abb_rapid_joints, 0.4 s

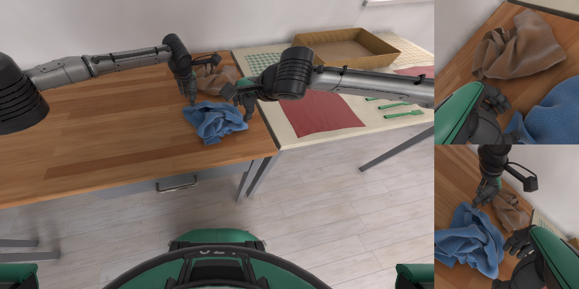R joints 92 51 -90 126 47 -69 66, 479 -74 928, 8 2 -100, 96 29 8, 50, tips 15 15 125, 21 79 125, 4 79 125, -13 80 122, -28 82 110. L joints 93 27 -97 75 64 -65 59, 624 93 846, -19 0 -98, -98 -6 19, 36, tips 15 -21 124, 21 -73 125, 4 -73 125, -13 -73 122, -28 -75 109. Torso joints 229. Base. Head 0 49. Camera 137 0 1267, 55 0 -84, 0 -100 0
T_ROB_R: MoveAbsJ [92.2,51.2,-89.7,126.2,47.0,-69.0,65.9], vmax, fine, tool0;
T_ROB_R: g_MoveTo 49.8;
T_ROB_R: Set_thumb [14.9,14.5,124.6];
T_ROB_R: Set_index [21.2,79.4,125.4];
T_ROB_R: Set_middle [4.1,79.3,125.2];
T_ROB_R: Set_ring [-12.8,79.9,122.0];
T_ROB_R: Set_little [-27.7,81.6,109.6];
T_ROB_L: MoveAbsJ [92.7,26.7,-96.8,75.3,64.5,-65.4,59.4], vmax, fine, tool0;
T_ROB_L: g_MoveTo 36.5;
T_ROB_L: Set_thumb [14.7,-21.3,124.0];
T_ROB_L: Set_index [20.7,-72.7,125.5];
T_ROB_L: Set_middle [4.3,-72.8,125.1];
T_ROB_L: Set_ring [-13.0,-73.2,122.0];
T_ROB_L: Set_little [-27.7,-75.2,109.4];
Set_torso [229.4];
Set_base [0.0,0.0,0.0];
Set_head [0.0,48.7];

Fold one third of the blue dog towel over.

T_ROB_R: g_MoveTo 49.9;
T_ROB_R: Set_thumb [14.9,14.3,124.6];
T_ROB_R: Set_index [21.2,79.5,125.4];
T_ROB_R: Set_ring [-12.8,80.0,122.0];
T_ROB_R: Set_little [-27.6,81.1,109.5];
T_ROB_L: MoveAbsJ [91.1,26.6,-97.4,75.4,61.9,-63.9,61.7], vmax, fine, tool0;
T_ROB_L: Set_thumb [14.8,-21.1,124.0];
T_ROB_L: Set_index [20.7,-72.0,125.3];
T_ROB_L: Set_middle [4.3,-72.9,125.0];
T_ROB_L: Set_ring [-13.0,-73.3,121.9];
T_ROB_L: Set_little [-27.6,-75.0,109.4];
Set_base [0.0,-0.1,0.0];
Set_head [-0.2,48.6];
